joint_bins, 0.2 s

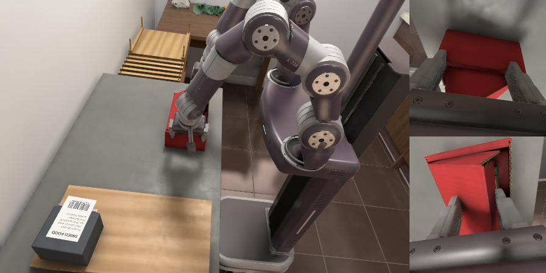R joints -17 18 8 132 -19 12 -54, 378 -105 1008, 21 -1 -98, -98 1 -21, 54. L joints -6 19 33 105 52 31 -131, 393 62 964, 0 -41 -91, 100 -1 0, 94. Torso joints 760. Base. Camera 378 731 1636, -4 -71 -71, -99 -5 11

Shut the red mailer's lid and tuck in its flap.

128 128 129 128 127 127 129 143 128 128 128 128 128 128 128 255 128 128 128 128
